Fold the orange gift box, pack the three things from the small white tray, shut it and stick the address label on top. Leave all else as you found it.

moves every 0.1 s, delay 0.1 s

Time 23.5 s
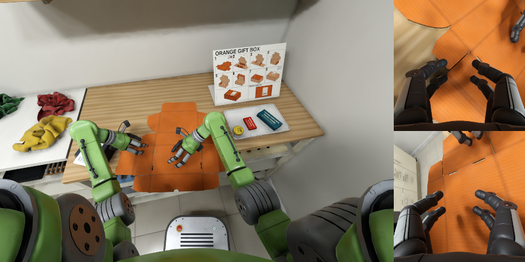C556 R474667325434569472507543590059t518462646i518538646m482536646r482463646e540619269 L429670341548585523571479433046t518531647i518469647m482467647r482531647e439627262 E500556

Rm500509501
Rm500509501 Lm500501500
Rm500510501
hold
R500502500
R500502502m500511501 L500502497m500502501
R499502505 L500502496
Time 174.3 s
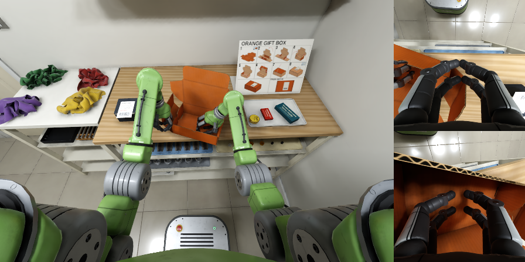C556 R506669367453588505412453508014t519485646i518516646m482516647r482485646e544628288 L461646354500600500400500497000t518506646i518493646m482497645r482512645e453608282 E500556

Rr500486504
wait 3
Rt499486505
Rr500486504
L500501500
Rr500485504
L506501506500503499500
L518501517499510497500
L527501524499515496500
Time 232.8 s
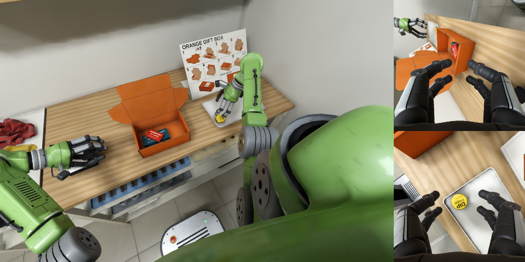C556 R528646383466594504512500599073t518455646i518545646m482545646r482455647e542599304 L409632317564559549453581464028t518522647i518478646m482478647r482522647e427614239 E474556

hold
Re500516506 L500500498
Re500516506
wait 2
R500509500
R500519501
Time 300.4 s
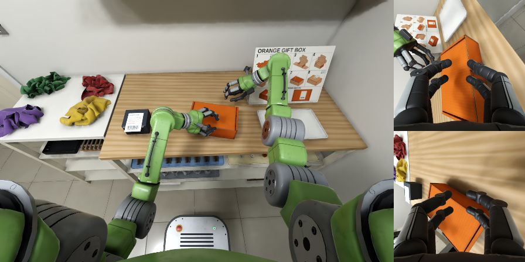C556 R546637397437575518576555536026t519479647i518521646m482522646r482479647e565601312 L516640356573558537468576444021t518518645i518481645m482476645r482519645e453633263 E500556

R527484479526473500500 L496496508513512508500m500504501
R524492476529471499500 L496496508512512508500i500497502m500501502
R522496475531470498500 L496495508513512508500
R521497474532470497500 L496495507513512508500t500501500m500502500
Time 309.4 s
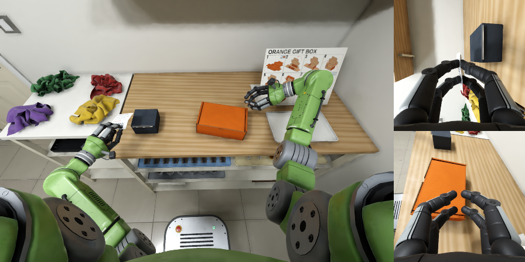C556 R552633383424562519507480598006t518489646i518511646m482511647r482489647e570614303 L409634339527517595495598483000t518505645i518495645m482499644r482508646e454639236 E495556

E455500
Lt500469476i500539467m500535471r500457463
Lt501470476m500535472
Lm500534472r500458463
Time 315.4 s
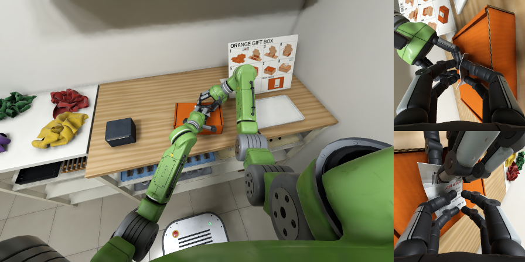C556 R504648386431572496429434525008t519487648i518511646m482511647r482493645e545622313 L506643370531546583484589457022t518519646i518482646m482483646r482523647e456635250 E486556

Rr500490503 L499498498t501513501r500508500
Rt499498501r500489503 L499499490t500509501
Rt499499500r500489503 L499498479t500493499i500513496m500514496r500487497
Rt499500500r500488504 L500496465502501500500t500473491i500531486m500532485r500466487
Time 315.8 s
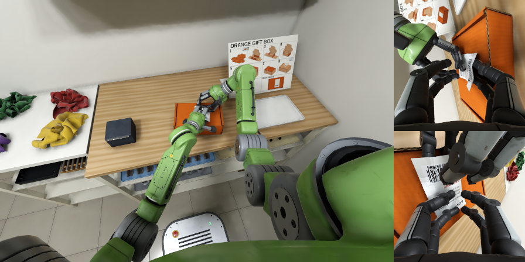C556 R504648385431572496429434525010t518485648i518511646m482511647r482493645e545622313 L506642366530547583484588456036t519531647i518479646m482480646r482530647e455635247 E486556

R500502497t500502499r500487504 L499496455504501499500t500463484i500542475m500542474r500454476
R500493496t500502499r500487504 L494498455506502498500t500480492i500524487m500524487r500472487
R500485493t500503499r500487504 L490500461508504497500t499493499i500509498m500510497r500488497
R500486481r500491502e500507488 L488502463509506496500t499501503i500500503m500503502r500497503
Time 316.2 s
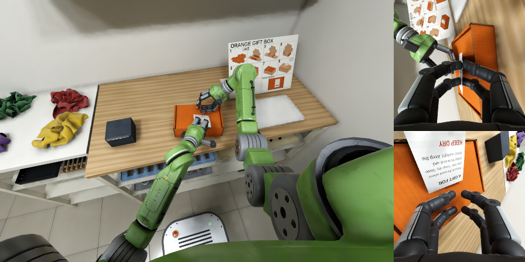C556 R505645384431572496429434525008t518487647i518511646m482511647r482482649e545622313 L504641349534539585485592464000t519510641i518499638m482498639r482509640e446637230 E486556

R500495470r500504499e500516478 L488502466508506496500t499504503i500497503m500499502r500502503
R500504475r500508498e500515481 L491502477505504498500t500505503i500494503m500497502r500505503
R500509488r500508498 L496500490503501499500t500506502i500492503m500496501r500507502
R500513497r500505498 L500500499t500505501i500491504m500492503r500508502
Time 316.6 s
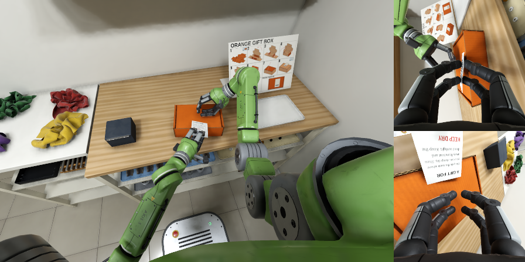C556 R505645376431572497429434525007t518488647i518511646m482511647r482486648e545627306 L501641340540531586486595472005t518516645i518494642m482496642r482513644e441637220 E486556

R500513500 Li500493503
Lt500502501i500495502m500494503
R500502498 Lt500502501i500496501m500496502r500502501
R499492497r500494502 Lt500502501r500502501
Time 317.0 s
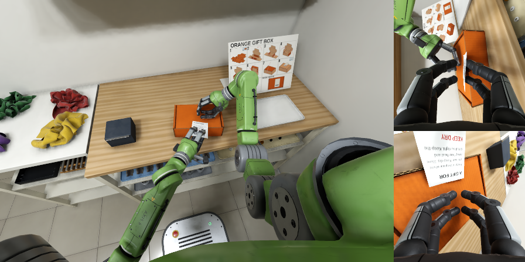C556 R505648376431572496429434525007t518488647i518511646m482511647r482494645e545628305 L501641340540531586487595472016t518519646i518487645m482488645r482519646e440637219 E486556

R499483494r500493503 Lm500498500
R500485481r500496502 Li500498500m500498500
R501495469r500499500 Lt500501500r500501500
R500504475r500501500
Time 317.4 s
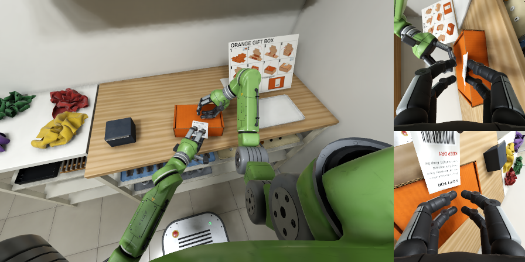C556 R505644369431572496429434525007t518488647i518511646m482511647r482487647e545628300 L501641340540531586487595472020t518521646i518485646m482486646r482520646e441637219 E486556

R499510488r500501499 Li500499501r500501500
R499513497
R500513499
R500508499
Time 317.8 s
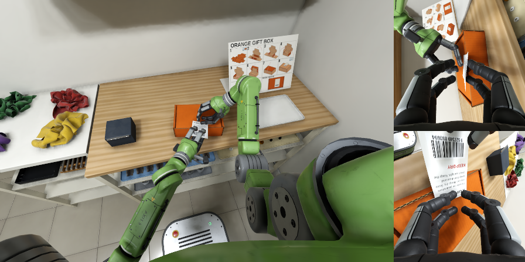C556 R505648366431572496430434525007t518488647i518511646m482511647r482491645e545631297 L501641340540531586487595472022t518521646i518484646m482486646r482521646e441637219 E486556

R500502498t500497500i500503500m500503500r500494501
R502484499t500492500i500509500m500509500r500485502
R507467500499502501500t500491500i500510500m500510500r500480503
R524466503499505503500r500488501
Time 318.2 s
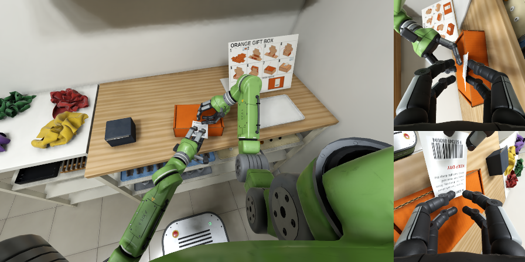C556 R506642366431572497430434526019t518482647i518517646m482517647r482481647e546628298 L501641340540531586487595472022t518521646i518484647m482486646r482521646e441637219 E486556

R540477504499508504500r500497500e517481499 Le500501500
R548483505499509504500
R549483506499510505500
R549484507498510505500
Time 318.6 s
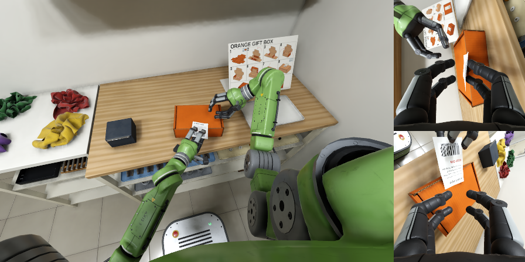C556 R524634369426567505438430536026t518479647i518521647m482521647r482478647e554623298 L501643340540531586487595472022t518521646i518484647m482486646r482521646e440638219 E486556

R545485507498509504500r500501500
R528490504499506502500
hold
hold
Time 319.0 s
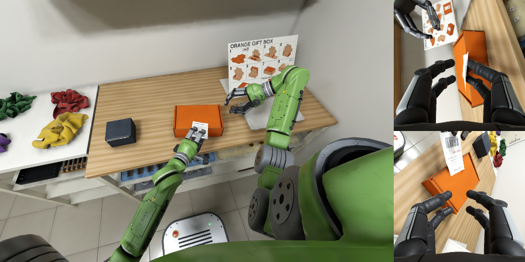C556 R537630371424564510445428542026t518479647i518521647m482521647r482479647e559619298 L501643340540531586487595472022t518521646i518484647m482486646r482521646e440638219 E486556

hold
hold
hold
Lt500497499i500504498m500504499r500496499
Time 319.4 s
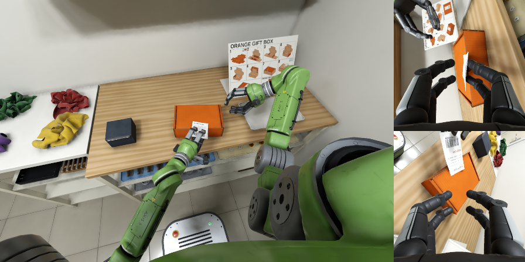C556 R537630371424565510444428542026t518479647i518521647m482521647r482479647e559619298 L501642340540531586487595472022t518521646i518484647m482486646r482521646e440638219 E486556

Li500505498
Lt500497499i500505498m500505498r500495498
Lt500498500i500504499m500503499r500497499
Lt500498500
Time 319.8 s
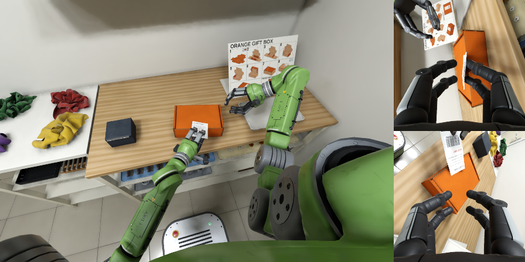C556 R537630371424565510444428542026t518479647i518521647m482521647r482479647e559619298 L501642340540531586487595472014t518518645i518489645m482490644r482516645e440638219 E486556

Lm500502500
Lt500498500i500501500r500499500
Lt500495498i500507498m500507498r500493498
Lt500489496i500514494m500514494r500485495
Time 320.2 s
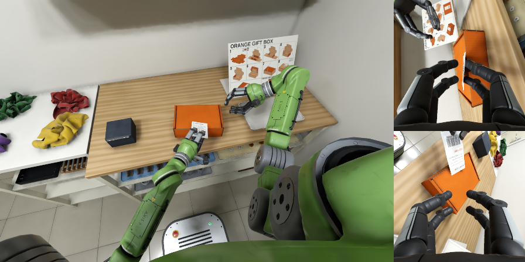C556 R537630371424565510444428542026t518479647i518521647m482521647r482479647e559619298 L501642340540531586487595472008t518515645i518491644m482493644r482514644e440638219 E486556

Lt500487494i500517491m500517491r500482492
Lt500491496i500513493r500487494
Lt500488495i500517491m500520489r500481491
Lt500485493i500521488m500524485r500476488
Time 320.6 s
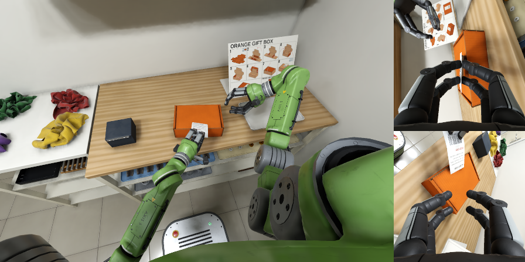C556 R537630371424565510444428542026t518479647i518521647m482521647r482479647e559619298 L501642340540531586487595472000t519510643i518498641m482498642r482509643e440638219 E486556

Lt500483492i500523486m500526484r500475487
Lr500475486
Lm500525483r500475486
Li500523485
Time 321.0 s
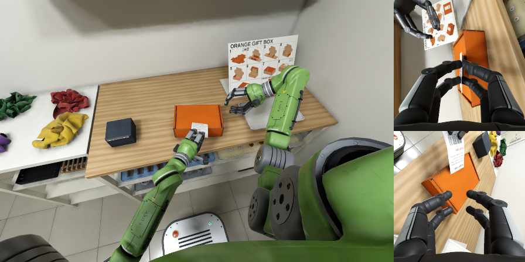C556 R537630371424565510444428542026t518479647i518521647m482521647r482479647e559619298 L501642340540531586487595472000t519509643i518499642m482499642r482509643e440638219 E486556

hold
L499495499
L499488498501500499500
L499483498502500499500
L500482499503500499500
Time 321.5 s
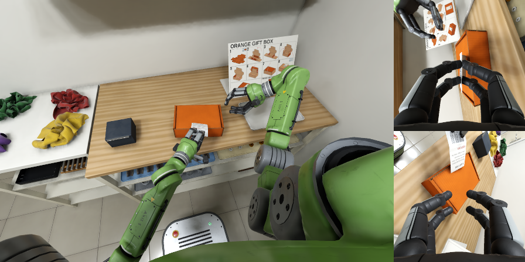C556 R537630371424565510444428542026t518479647i518521647m482521647r482479647e559619298 L501637340541529587488596474000t519509643i518499642m482499642r482509643e440638219 E486556

L502485508503499499500
L506491524502496499500
L510496536502493499500
L512498540502492499500t500483491i500525482m500527480r500473485
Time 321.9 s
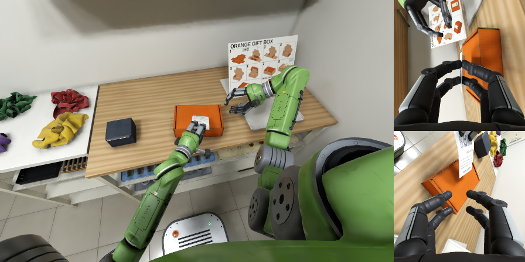C556 R537630372424565510444428542026t518479647i518521647m482521647r482479647e559619298 L503634349536526590490597476000t519509643i518499642m482499642r482509643e445639228 E486556

L509501540502494499500t500480488i500529478m500531476r500469481
L504505539501496500500t500477486i500532474m500534472r500465477
L500506529t500475485i500534472m500536470r500464475
L499502514i500533472
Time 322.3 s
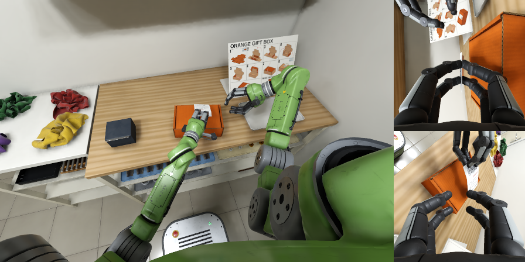C556 R537630371424565510444428542026t518479647i518521647m482521647r482479647e559619298 L506636366530524592492597477000t519509643i518499641m482499642r482509643e452639241 E486556

hold
Lt500481489i500528479m500530477r500470482
Lt500485492i500523484m500525482r500476487
hold
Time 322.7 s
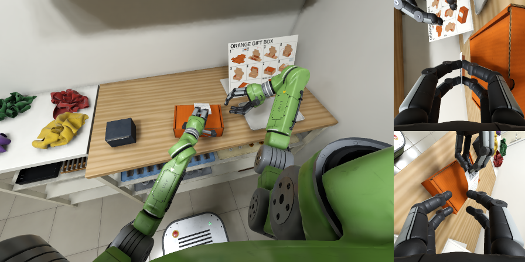C556 R537630371424565510444428542026t518479647i518521647m482521647r482479647e559619298 L506636366531524592492597477000t519509643i518499641m482499642r482509644e452639242 E486556

L500500499
L500500499
hold
hold
R484504506500497499500t500503500i500497500m500496500r500503500 L500506498494500502500
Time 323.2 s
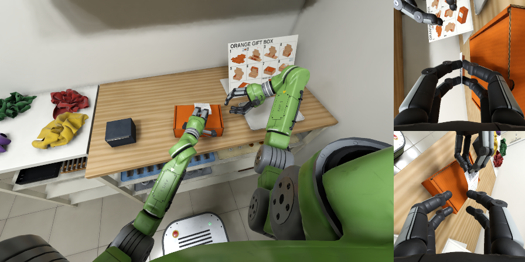C556 R537630371424565510444428542026t518479647i518521647m482521647r482479647e559619298 L506636366531524592492597477000t519509644i518499641m482499642r482509644e452639242 E486556

R469510514500493498500t500505500i500492500m500494500r500505500e489500517 L500513498489500503500
R463513518500492498500i500495500r500505500e487498520 L500516498487501504500t500483491i500525482m500527480r500473485
R462513517501492498500t500505500i500495500m500494500r500505500 L499516498487501504500t500484492r500474486
R461513513502492496500t500505500i500495500m500495500r500505500 L500509498492500503500t500481490i500527479m500529477r500471483
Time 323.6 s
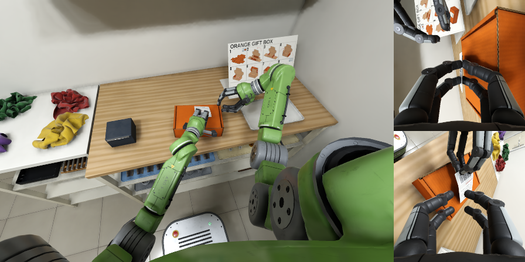C556 R525635377425566502439430537016t518484647i518516647m482516647r482483647e554619305 L506642365530539587487592463000t519509644i518499641m482499642r482509644e454637245 E486556

R460512508503492495500r500505500 L500502498t500478487i500530475m500532473r500467479
R459511504503492495500t500508497i500487495m500486495r500513495 Lt500479488i500530476m500532474r500468480
R461512503503492496500t500501500i500499500m500499500r500502500 Lt500485492i500523483m500525481r500476487
R475517501503495497500 Li500523484
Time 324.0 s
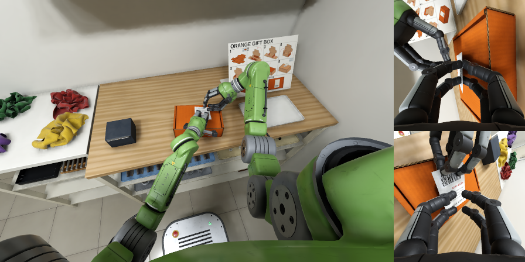C556 R508641381429571495431433527001t518491645i518508645m482507645r482492645e546619310 L506644365529544585486590459000t519509644i518499641m482499642r482509644e454637245 E486556

R491521500
R499518499i500502501
R501512499
R501507498 Lt500483491i500525481m500527480r500473485
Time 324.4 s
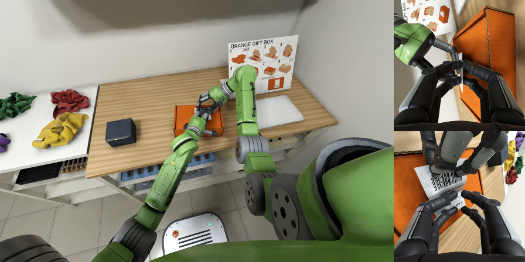C556 R504648382431572495429433523003t518492645i518511647m482511647r482491646e545621310 L506644365528544585486590459000t519509644i518499641m482500642r482510644e454637245 E486556

Rt501495502 Lt500480489i500529477m500530476r500469481
Rt501494503r500496501 Lt500477486i500532473m500533471r500465477
Rt501492504r500495502 Lt500475485i500534471m500535469r500463475
Rt501491504r500494502
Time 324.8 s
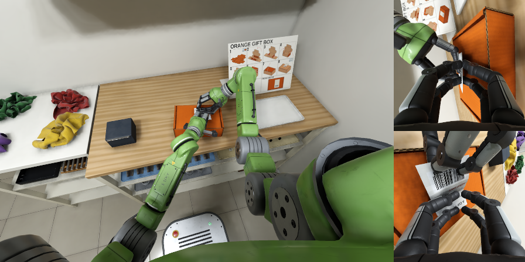C556 R504649382431572495429434523002t518493645i518511647m482511647r482492645e545622310 L506644365528544585486590458000t519509644i518499641m482500642r482510644e454637246 E486556

Rt501490504 Lt500476485m500534470
Rr500493502 Lt500481490i500527480m500527479r500470483
Rt500489504 Lt500493497i500510494m500510494r500489495
Rt500488504r500493502 Lt500501500i500500501m500499500r500500501
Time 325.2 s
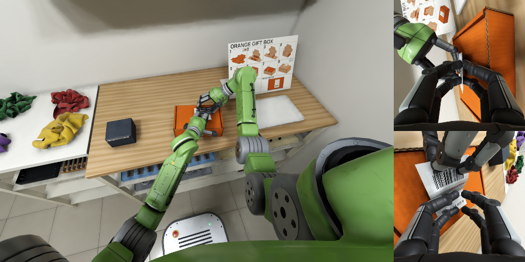C556 R504649382431572495429434523002t519493645i518511647m482511647r482491646e545621310 L506644365528544585486590458000t519509644i518499641m482500642r482510644e454637246 E486556

Rt500488504r500493502 Lt500501500i500499500r500501500
Rt500488504r500493502 Lt500502500i500499500m500498500r500501500
Rt500489504r500493502 Lt500502500i500498500m500498500r500501500
Rt500490503r500492502 Lt500507501i500492501m500492501r500504500
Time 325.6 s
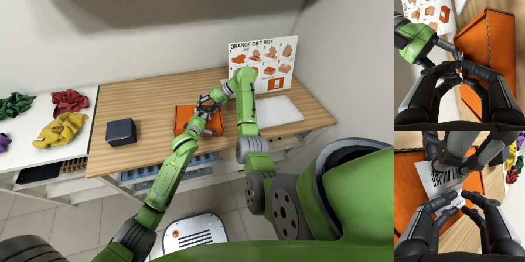C556 R504648382431572495429434523007t519488647i518511647m482511647r482490646e545622310 L506644365529544585486590459000t519511644i518496642m482497642r482514645e455637246 E486556

Rt500491502 Lt500517502i500479503m500478503r500512501
Rt500493502 Lt500522502i500477503m500478503r500515501
Rr500491503 Lt500521502i500483503m500483503r500513501
Rt500498501r500490503 Lt500517501r500508500
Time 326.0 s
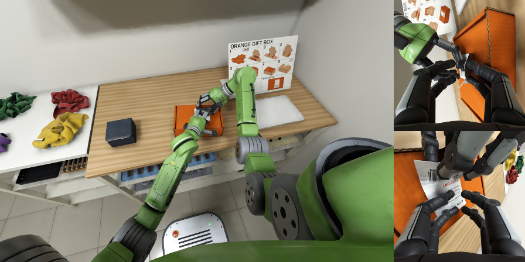C556 R504649382431572495429434523012t519483649i518511647m482511647r482491646e545622310 L506644365529544585486590459033t519526645i518477645m482478645r482530646e454637246 E486556

Rt500499500 Lt500513501m500496501
R500504498t500501499 Lt500493500i500513497m500513497r500486497
Rt500502499r500489503 Lt500475494i500532487m500532487r500464488
Rt500504499 L500501500500500500500t500460485i500545474m500546474r500450476
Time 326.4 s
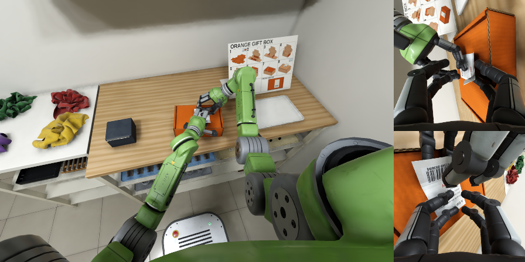C556 R504649382431572495429434522012t519483648i518511647m482511647r482491646e545622310 L506644366529544585486590459038t519532646i518479645m482479645r482530646e454637246 E486556

Rt500505499 Lt500502501i500487503m500487503r500501501
Rt500504499r500488504 Li500473510m500471510r500508503
Lt500522508i500464512m500463511r500514504
Rr500487504 Lt500508503i500483504m500483504r500512503
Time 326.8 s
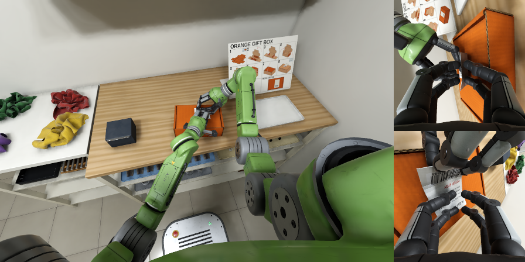C556 R504649382431573495429434522007t519488647i518511647m482511647r482491646e545622310 L506644365529544585486590459029t519524645i518479645m482479645r482524646e454637246 E486556

Lt500501501i500497500m500497500r500507501
Li500503499
Rr500487503 Li500504499r500503500
Li500502500m500502500
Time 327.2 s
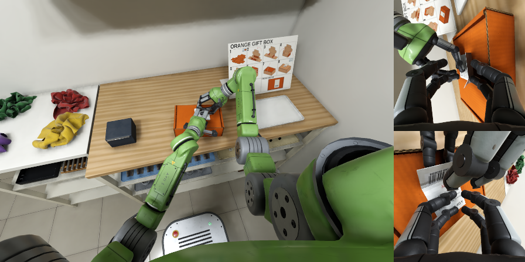C556 R504649382431573495429434522007t519488647i518511647m482511647r482490647e545622310 L506644365529544585486590459041t519528647i518471647m482471647r482531647e454637246 E486556

Rr500486503 Lr500501500
hold
Lr500500501
Lr500499500
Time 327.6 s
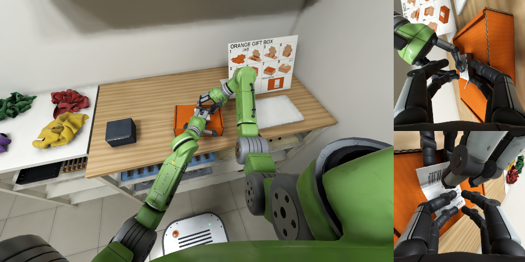C556 R504648382431573495429434522007t519488647i518511647m482511647r482490646e545622310 L506644365529544585486590459040t519528647i518472647m482472647r482531647e454637246 E486556

Rr500486504 L499500500
Lr500499500
Lr500499500
Rr500485504
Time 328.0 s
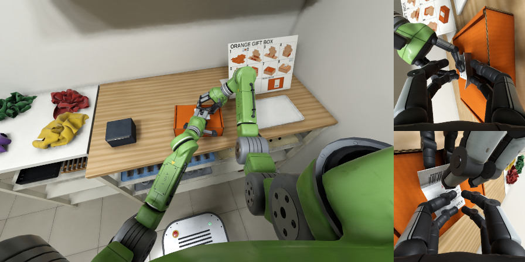C556 R504648382431572495429434522007t519488647i518511647m482511647r482490646e545622310 L506644366529544585486590459040t519528647i518472647m482472647r482529647e454637246 E486556

hold
Lr500499500
L500499497
L500498492r500498499
